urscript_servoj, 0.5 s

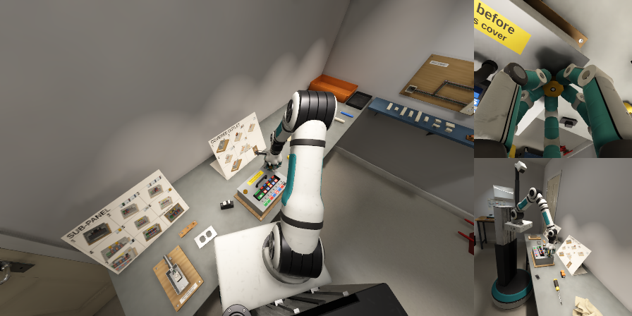R joints 20 41 107 0 32 58, 541 -177 114, 0 0 -100, 21 -98 0, 19, tips 0 -18 146, 17 -4 146, 9 15 147, -12 12 147, -16 -7 147. Torso joints 830. Base. Camera 18 167 921, 62 -15 -77, -23 -97 0
servoj([0.3526, 0.7181, 1.8588, -0.0017, 0.5643, 1.0044])
rq_move(225)
set_thumb([0.000, -0.018, 0.146])
set_index([0.017, -0.004, 0.146])
set_middle([0.009, 0.015, 0.147])
set_ring([-0.012, 0.012, 0.147])
set_little([-0.016, -0.007, 0.147])
set_torso([0.830])
set_base([0.000, 0.000, 0.0000])

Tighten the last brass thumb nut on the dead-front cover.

servoj([0.3535, 0.7151, 1.8620, 0.0036, 0.5621, 2.0543])
rq_move(248)
set_thumb([0.000, 0.003, 0.133])
set_index([-0.011, 0.001, 0.127])
set_middle([-0.008, -0.010, 0.126])
set_ring([0.009, -0.008, 0.126])
set_little([0.012, 0.004, 0.126])
set_base([0.000, 0.000, 0.0001])
